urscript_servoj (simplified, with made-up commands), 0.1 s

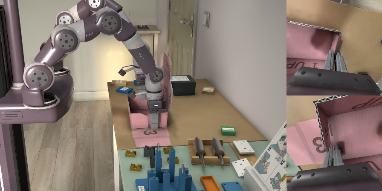R joints -10 39 19 89 -1 32 10, 487 -111 15, 2 0 -100, -1 100 0, 6. L joints -18 31 14 101 -14 35 31, 453 97 69, 6 13 -99, -3 99 13, 10. Torso joints 603. Base. Camera 328 -1465 646, 8 94 -34, 100 -8 1
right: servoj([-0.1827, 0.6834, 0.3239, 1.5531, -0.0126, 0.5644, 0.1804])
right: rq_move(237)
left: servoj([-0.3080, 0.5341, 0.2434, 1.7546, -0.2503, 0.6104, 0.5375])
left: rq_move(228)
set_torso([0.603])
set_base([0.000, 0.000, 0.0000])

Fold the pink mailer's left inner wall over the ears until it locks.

right: servoj([-0.1871, 0.7097, 0.3284, 1.5390, -0.0397, 0.5620, 0.2028])
right: rq_move(245)
left: servoj([-0.4111, 0.6184, 0.2447, 1.6645, -0.5090, 0.7884, 0.8310])
left: rq_move(244)
set_torso([0.602])
set_base([0.000, 0.000, 0.0002])
